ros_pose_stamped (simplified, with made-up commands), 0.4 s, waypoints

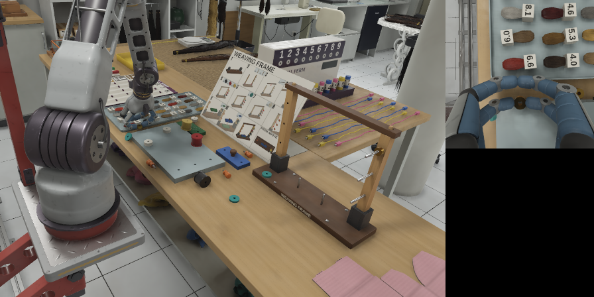R 600 432 33, 2 39 -92, 100 0 2, 0, tips 19 -9 130, 18 4 131, -18 16 130, -18 -16 130. Base. Camera 119 -678 648, 54 67 -51, 81 -59 8
pose: {position: {x: 0.5997, y: 0.4319, z: 0.0333}, orientation: {x: -0.691, y: -0.695, z: -0.147, w: 0.134}}
gripper: {position: 0.0000}
thumb: {thumb_x: 0.0188, thumb_y: -0.0088, thumb_z: 0.1305}
index: {index_x: 0.0184, index_y: 0.0042, index_z: 0.1307}
middle: {middle_x: -0.0184, middle_y: 0.0161, middle_z: 0.1301}
ring: {ring_x: -0.0184, ring_y: -0.0165, ring_z: 0.1301}
base: {forward: 0.0000, left: 0.0000, turn_left: 0.000}

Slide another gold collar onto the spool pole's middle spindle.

pose: {position: {x: 0.6791, y: 0.3149, z: 0.0612}, orientation: {x: -0.721, y: -0.664, z: -0.196, w: -0.015}}
gripper: {position: 0.0001}
thumb: {thumb_x: 0.0188, thumb_y: -0.0074, thumb_z: 0.1295}
index: {index_x: 0.0184, index_y: 0.0017, index_z: 0.1294}
middle: {middle_x: -0.0184, middle_y: 0.0142, middle_z: 0.1295}
ring: {ring_x: -0.0184, ring_y: -0.0145, ring_z: 0.1294}
base: {forward: 0.0000, left: 0.0002, turn_left: 0.000}
